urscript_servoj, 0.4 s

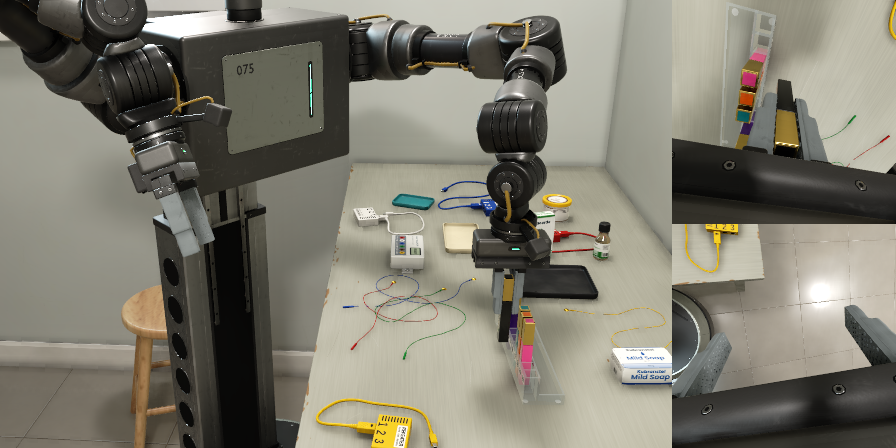R joints -15 132 23 143 -47 1 -65, 419 -348 1122, 43 6 -90, 73 -62 30, 110. L joints 98 11 -111 83 -70 10 -61, 570 103 920, 1 -2 -100, -68 -73 1, 15. Torso joints 747. Camera 1172 -783 1500, -69 61 -39, 67 75 -1
servoj([-0.2551, 2.3104, 0.4006, 2.4985, -0.8207, 0.0234, -1.1402]) # right
rq_move(0) # right
servoj([1.7044, 0.1858, -1.9349, 1.4423, -1.2281, 0.1670, -1.0601]) # left
rq_move(219) # left
set_torso([0.747])

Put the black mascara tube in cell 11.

servoj([1.6770, 0.0953, -1.9975, 1.1584, -1.1973, 0.2515, -1.2314]) # left
rq_move(254) # left
